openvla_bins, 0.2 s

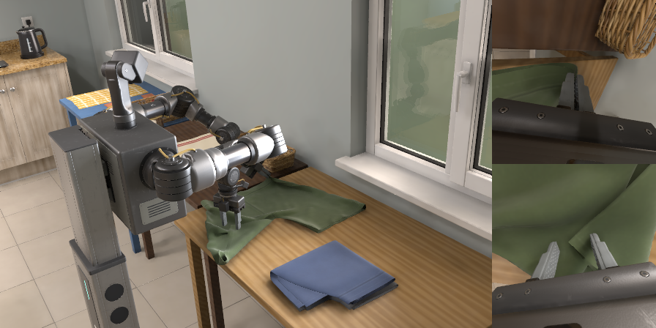R -55 225 2005, 7 90 43, 85 17 -50, 51. L 89 45 2296, 62 47 63, 57 -82 5, 3. Base. Camera 1836, -8 -90 -43

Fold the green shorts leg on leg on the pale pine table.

128 129 129 128 128 128 117 128 128 128 128 128 128 0 128 128 128
